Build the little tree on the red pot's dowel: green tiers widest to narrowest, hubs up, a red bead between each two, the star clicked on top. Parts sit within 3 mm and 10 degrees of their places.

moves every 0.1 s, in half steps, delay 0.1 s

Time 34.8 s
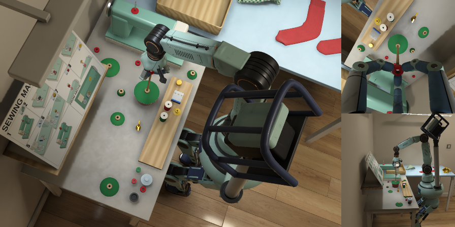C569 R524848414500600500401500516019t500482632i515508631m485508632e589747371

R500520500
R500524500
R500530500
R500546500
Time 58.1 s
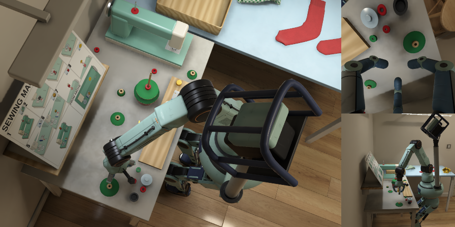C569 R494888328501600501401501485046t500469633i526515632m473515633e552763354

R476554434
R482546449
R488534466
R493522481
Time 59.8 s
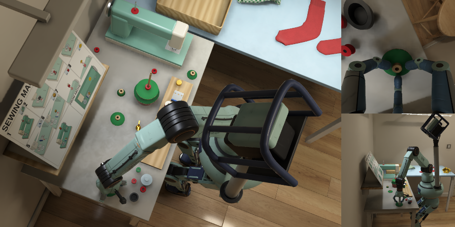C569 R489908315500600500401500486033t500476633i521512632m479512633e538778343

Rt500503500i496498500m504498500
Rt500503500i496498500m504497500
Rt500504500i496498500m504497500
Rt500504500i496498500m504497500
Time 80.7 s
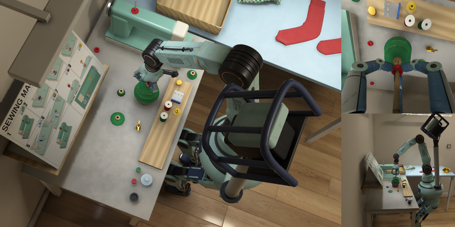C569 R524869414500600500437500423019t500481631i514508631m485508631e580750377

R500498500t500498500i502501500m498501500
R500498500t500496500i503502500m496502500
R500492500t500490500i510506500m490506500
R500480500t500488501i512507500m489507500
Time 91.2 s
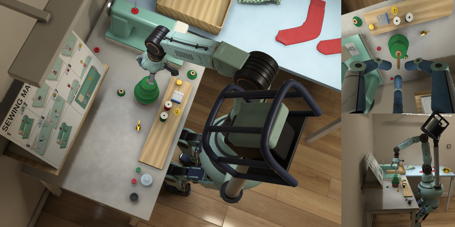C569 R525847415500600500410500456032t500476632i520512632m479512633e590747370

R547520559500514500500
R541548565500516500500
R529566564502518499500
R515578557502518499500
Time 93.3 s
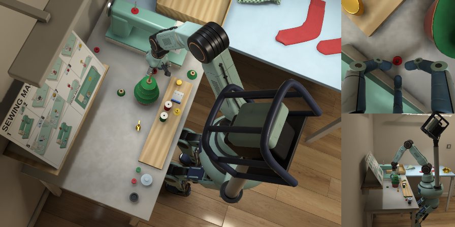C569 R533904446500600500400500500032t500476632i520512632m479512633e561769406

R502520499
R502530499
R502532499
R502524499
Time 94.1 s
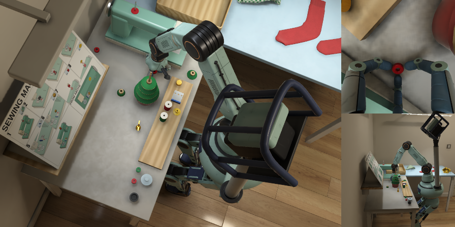C569 R534912446500600500400500500032t500476632i520512632m479512633e559773409

hold
R500502500t500505500i496497500m505498500
R500506500
Rt500505500i496497500
Rt500504500i496498500m504497500
R500502500t500500501i498499500m504497500
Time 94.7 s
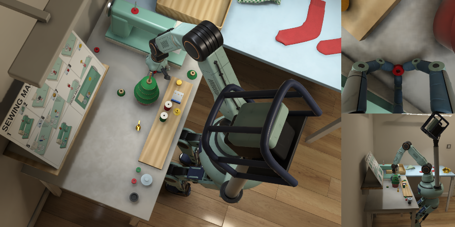C569 R534912446500600500400500500023t500481632i517510632m483510633e558774410

Rt500501498i496498497m504498497
Rt500504496i492495494m508496494
R500502500t500507495i488494492m511494492
R499490498i489494493
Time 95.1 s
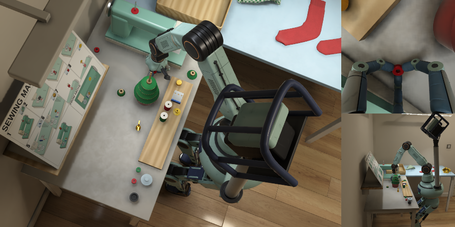C569 R534913446500600500400500500020t500482631i516508631m485509632e558774410

R499476498500502500500i490495494
R500454500500510500500m510495494
R500432500500518500500
R500412496500526500500
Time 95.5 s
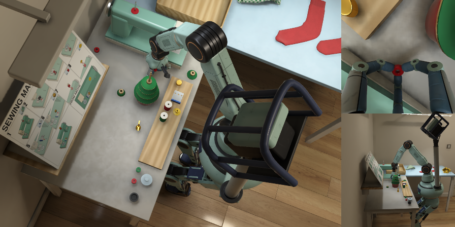C569 R534905446500600500400500505019t500482631i515508631m485508631e560770407

R499402494500530500500
R497398490500534500500
R497400488497536499500
R493400481497538499500
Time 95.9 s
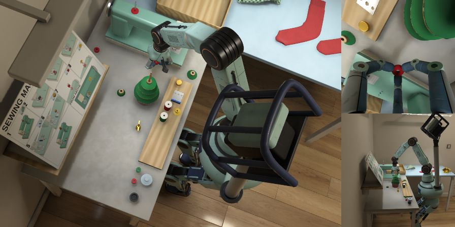C569 R533881444500600500405500532019t500482631i515508631m485508631e571757393

R490402474500538500500
R486410462500534500500
R481414452497532499500
R478416442497532499500
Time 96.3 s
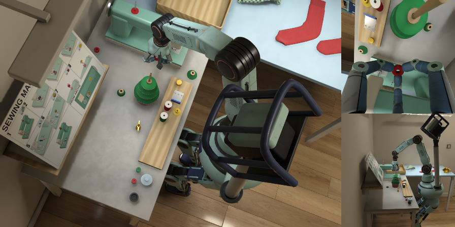C569 R531863437500600501415499553019t500482631i515508631m485508631e578752384

R478422437498528501500
R482436435
R483450437497504499500
R488470452
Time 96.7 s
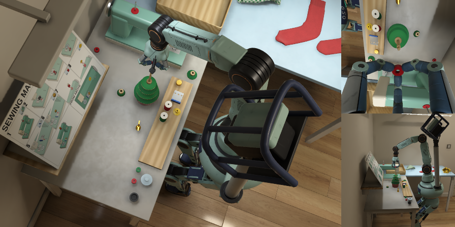C569 R527847423500600501425499566019t500482631i515508631m485508631e587748373

R492486470
R496496487i491494494
R499500494
hold
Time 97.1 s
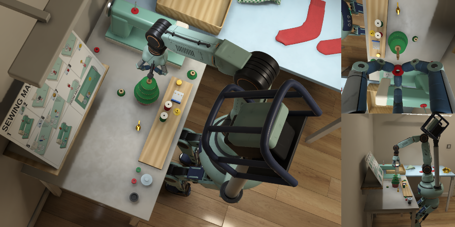C569 R525844418500600500425500566019t500482631i515508631m485508631e590747370

hold
hold
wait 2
R497502490
R496504482
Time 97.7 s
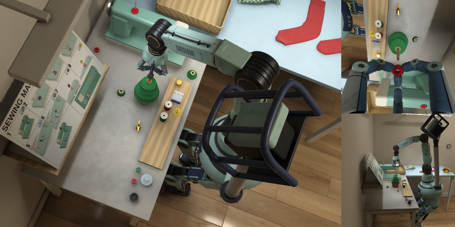C569 R525844417500600500425500566019t500482631i515508631m485508631e590747370

R497512484
R497518490
R498520496
R500520500
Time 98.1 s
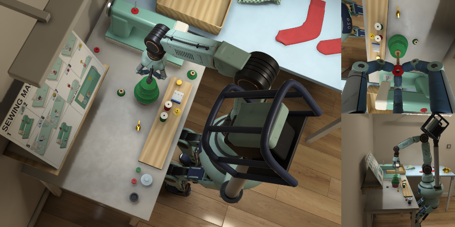C569 R524847414500600500425500566019t500482631i515508631m485508631e590747370

R500520500
R500520500
R500522500
R498530501501500502500
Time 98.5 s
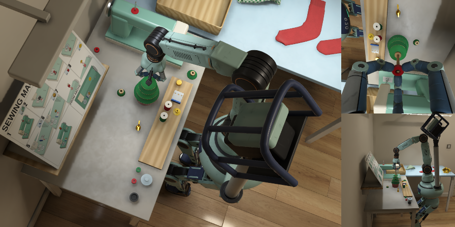C569 R524851414500600500425501566019t500482631i515508631m485508631e588747371

R500546500
R500556500
R500556500
R500546500
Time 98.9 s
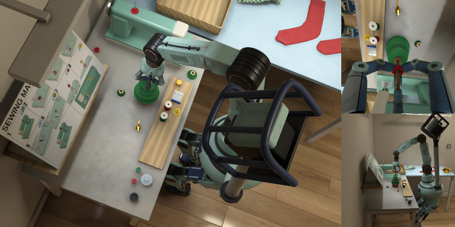C569 R524863414500600500425500566019t500482631i515508631m485508631e583749375

R500534500
R500520500
R500508500
R500502500
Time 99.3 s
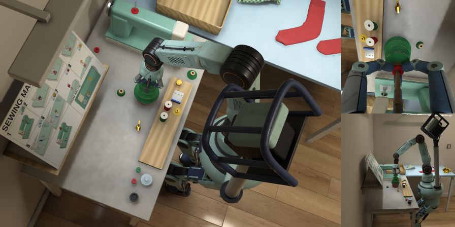C569 R524868414500600500425500566019t500482631i515508631m485508631e580750376

Ri491493494
hold
Rt500505497i493495496m507496496
Rt500502499i497499499m503498499
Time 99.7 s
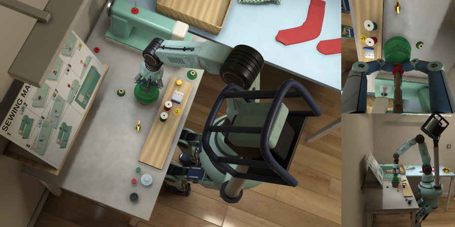C569 R524868414500600500425500566019t500482631i516508631m485508631e580750376

R500498500t500499500i500501500m499500500
Rt500497500i502502500m497502500
R500496500t500495500i504503499m496503499
R500490500t500487502i511507500m489507500
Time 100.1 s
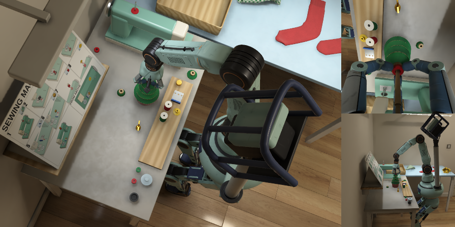C569 R524868414500600500425500566025t500479632i518510632m482510632e581750376

R500478500t500489502
R500454500t500493501i507504501m493504501
R500430500
R504418503t500500499
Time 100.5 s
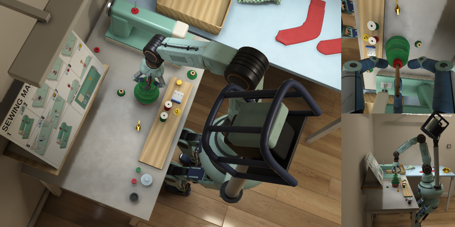C569 R524860414499600500425500566046t500468633i527515632m473515632e583749374

R510418506
R528438524
R545466542499502498500
R564498553
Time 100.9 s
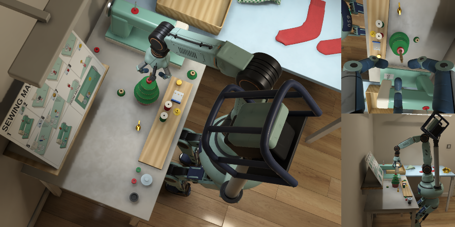C569 R529845418499600500425499566046t500469632i527515632m473515632e591747369

R576528554
R580552545502502499500
R577568534
R570578526501502497500
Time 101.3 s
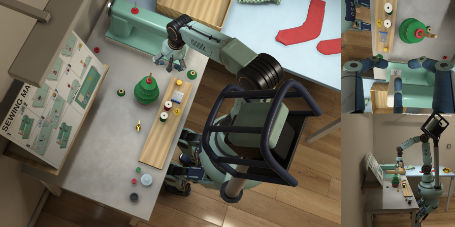C569 R545852429499600499426500567046t500469632i527515632m473515632e592746369

R567584523501502497500
R565588524
R564586527502502499500
R561586528
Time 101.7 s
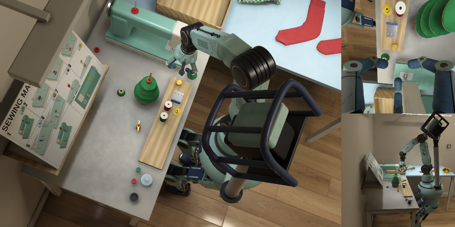C569 R559870434500600499427500568046t500469632i527515632m473515632e588748375

R559586529502502499500
R556586533
R553582532502502499500
R542572526
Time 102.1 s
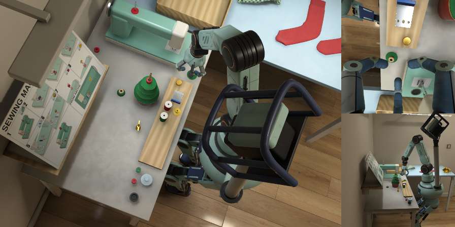C569 R572888441499600499428500569046t500469632i527515632m473515632e583753391

R532562520
R520544513
R509526505
R503512501
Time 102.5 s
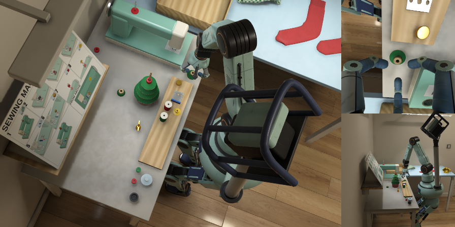C569 R578900445499600500428500570046t500469632i527515632m473515632e581759405

hold
hold
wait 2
R497512499t500504500i496498500m504498500
R496524497
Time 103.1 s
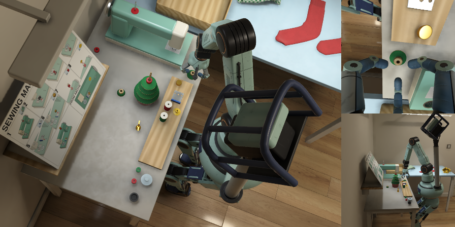C569 R578901445500600500428500570046t500469632i527515632m473515632e581760406

R497530499i496498500m504498500
R497530499t500505500i496498500m504498500
R499522498t500505500i496498500m504498500
R500514500i496498500m504497500
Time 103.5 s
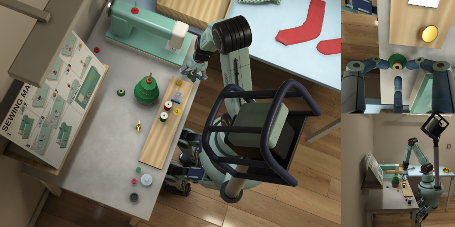C569 R577907444500600500428500570037t500473632i523513632m477513632e579764411

Rt500503500i496498500m504497500
Rt500503500i496498500m504497500
Rt500503500i496498500m504498500
Rt500503500i496497500m504498500
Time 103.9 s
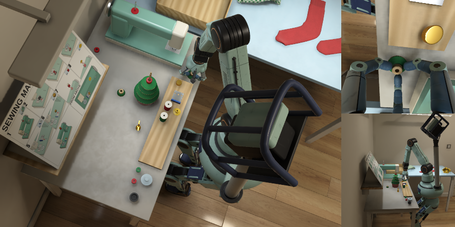C569 R577909444500600500428500570026t500478632i518511632m482510632e578765413

Rt500504500i496497500m504498500
Rt500504500i496497500m504498500
Rt500501499i498499499m502499499
Rt500503497i495497496m505497496
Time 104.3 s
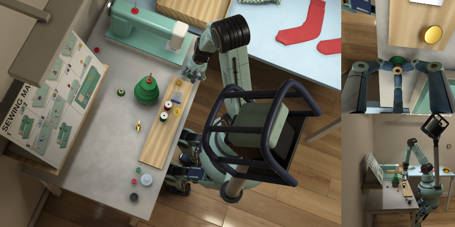C569 R577909444500600500428500570018t500482633i514508633m486508633e578765412

R497492499
R495478498t500505498i494497497m507496497
R487458491i494496497m507496497
R475440485t500505498i493496497m507496496
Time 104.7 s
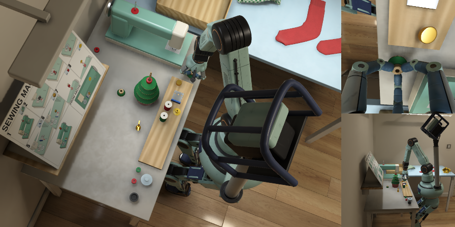C569 R576905444500600500428500570017t500482632i514508632m487507632e579763410

R461426479t500505497m507496495
R452418475499498498500t500506497i492495495m508495495
R444416472t500507496i491495494m509495494
R444420472498498501500i490494493
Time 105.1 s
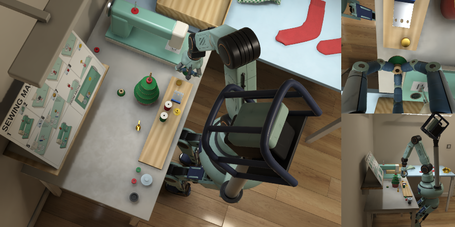C569 R567889439501600501428500569016t500482632i513508632m487507632e581754394

R442420473t500508496m510494493
R439416474498496501500
R438418477
R438418477498498501500
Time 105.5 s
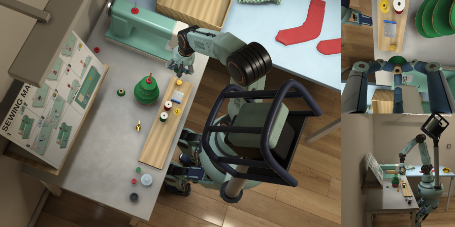C569 R554871433500600500426500568016t500482632i513508632m487507632e585749379

R438420479498498501500
R436420478
R435422476498498501500
R434426474
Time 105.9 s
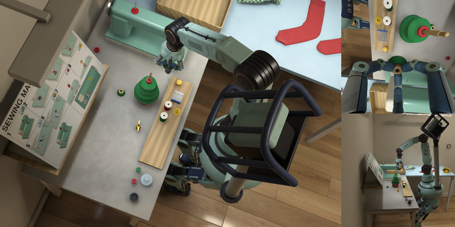C569 R541853428501600500425500567016t500482632i513508632m487507632e590747371

R437440471
R442454468
R458476474
R475490481
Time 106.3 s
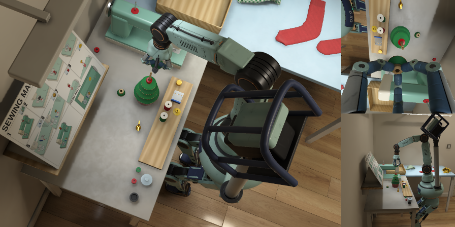C569 R528841422501600500425500566016t500482632i513508632m487507632e591747370

R489498492t500506496i492494494m508495494
R496500497t500505497i493495495m507496496
hold
R500500500
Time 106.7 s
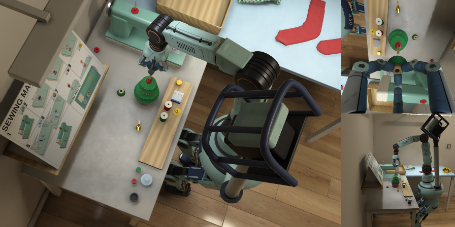C569 R526840420500600500425500566016t500482632i513508632m487507632e590747370

hold
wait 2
R496500491
R493502481
R493508477
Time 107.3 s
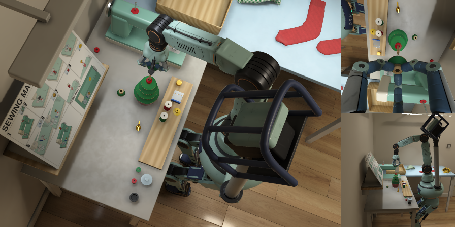C569 R525840419500600500425500566016t500482632i513508632m487507632e590747370

R493514477
R495518485
R497518495
R500518500
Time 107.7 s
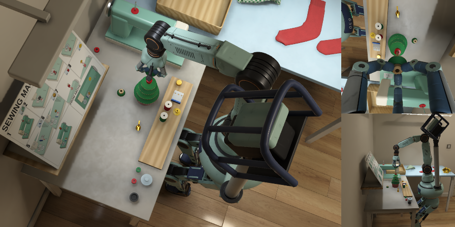C569 R524843415500600500425500566016t500482632i513508632m487507632e591747370

R501520502
R500520500
R500522500
R500536500
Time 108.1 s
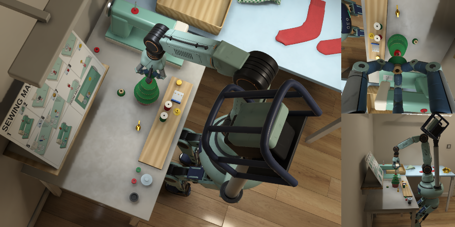C569 R524848415500600500425500566016t500482632i513508632m487507632e589747371

R500550500
R500552500
R500546500
R500534500i494494495
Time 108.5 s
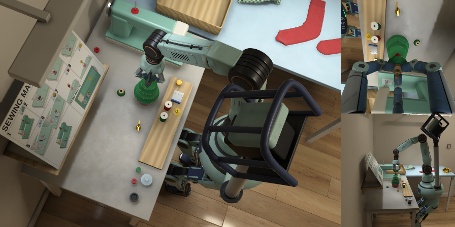C569 R524858415501600500425501566016t500482632i513508632m487507632e584748374

R500522500
hold
hold
hold
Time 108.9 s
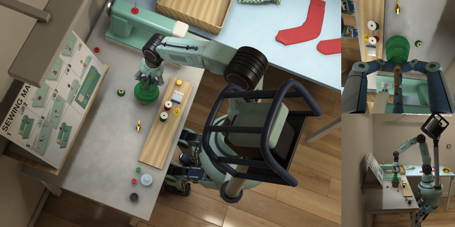C569 R524862415500600500425500566016t500482632i514507632m487507632e583749375

Rt500503499i497497498m503498498
R498498501t500500499i499500500m501500500
Rt500498500i502501500m498501500
R500498500t500496500i504502500m497502500
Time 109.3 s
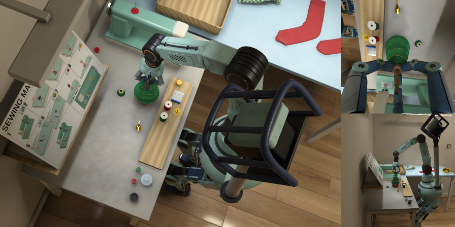C569 R524862415500600500425500566018t500481633i514507633m487508633e583749375

R500490500t500490500i510506499m489506499
R500478500t500486501i513508500m486508500
R500456500t500491501i510506500m489506500
R501436502t500497500
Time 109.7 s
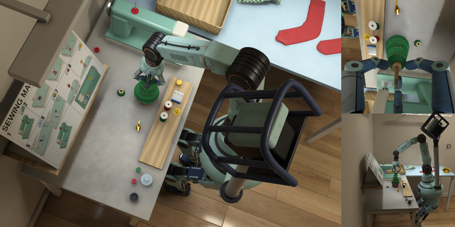C569 R524858415500600500425500566041t500469633i524513632m476514632e584748374

R497432512500498500500
R490442529501496502500
R477468553500494500500
R465494575500494500500
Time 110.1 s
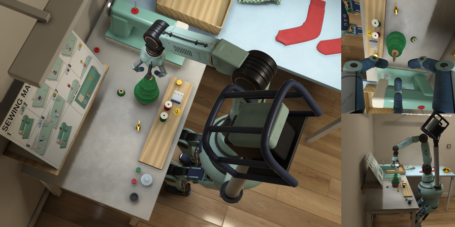C569 R522844421499600500423499564047t500468633i527515633m473516633e586748373

R454520585501492502500
R451540582503490501500
R444554572503490501500
R439562561503490501500
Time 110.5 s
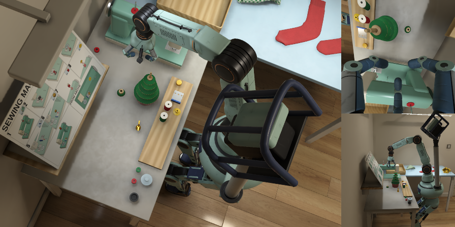C569 R512850437499600500420499560047t500469633i527515633m473516633e576752382

R436566551502490504500
R434568543502490504500
R433574540504490503500
R430576534504490503500
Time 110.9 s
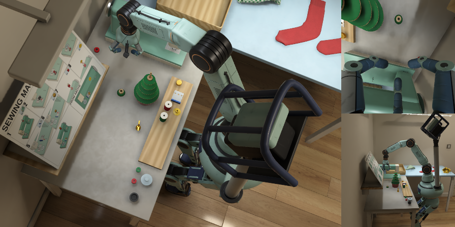C569 R499864448498600500416498554047t500469633i527515633m473516633e562763395

R431576532502490504500
R433576531502490504500
R434576532502490504500
R433576537504490503500
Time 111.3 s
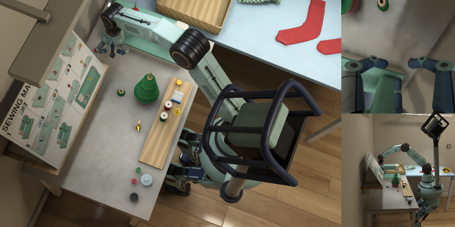C569 R482883456497600501411497546047t500469633i527515633m473516633e546783406

R439574543504490503500
R447570546502492504500
R459562540502494504500
R471552532
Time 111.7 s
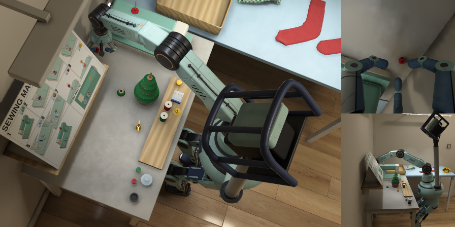C569 R471898466496600502409496541047t500469633i527515633m473516633e537803414

R483538520502498504500
R493526508501498502500
hold
R500504500
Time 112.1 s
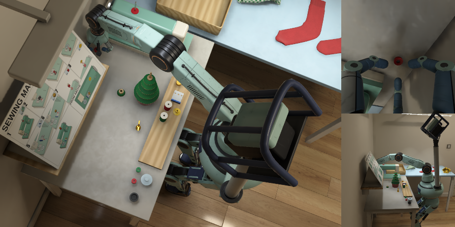C569 R469904468496600502408495539047t500469633i527515633m473516633e535810416

hold
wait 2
R497508499
R496518500
R495524503
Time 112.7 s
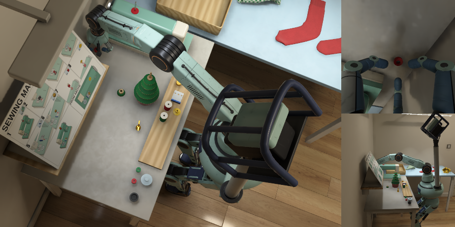C569 R469904468495600502408495539047t500469633i527515633m473516633e535810416

R495524503
R496520500
R497512499
R500506500
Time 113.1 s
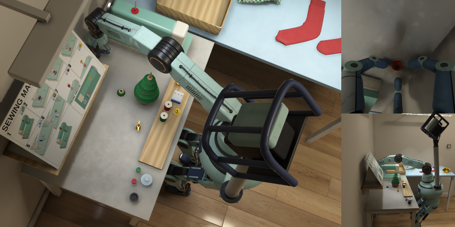C569 R468910468496600502408495539047t500469633i527515633m473516633e534815417

hold
hold
hold
R500502500t500504500i496498500m504498500
R500506500
